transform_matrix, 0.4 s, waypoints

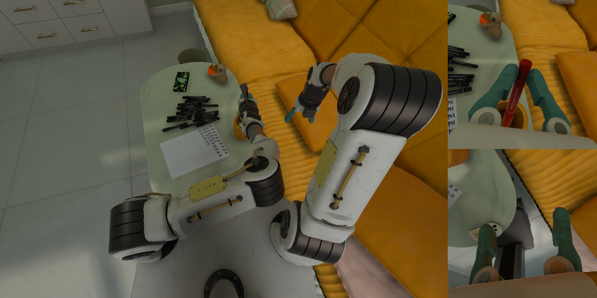R 452 -265 745, 0 0 -100, 0 -100 0, 72. L 608 -85 694, 94 0 -34, 0 -100 0, 11. Camera 8 -1 1313, 49 1 -87, 2 -100 0
right matrix: 1.000 0.000 -0.002 0.452 0.000 -1.000 0.001 -0.265 -0.002 -0.001 -1.000 0.745; gripper: 0.072
left matrix: 0.344 -0.003 0.939 0.608 -0.002 -1.000 -0.002 -0.085 0.939 -0.001 -0.344 0.694; gripper: 0.011

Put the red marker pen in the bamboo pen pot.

right matrix: 1.000 0.000 -0.001 0.452 0.000 -1.000 0.000 -0.265 -0.001 0.000 -1.000 0.745
left matrix: 0.345 -0.003 0.939 0.604 -0.003 -1.000 -0.002 -0.085 0.939 -0.002 -0.345 0.650; gripper: 0.000
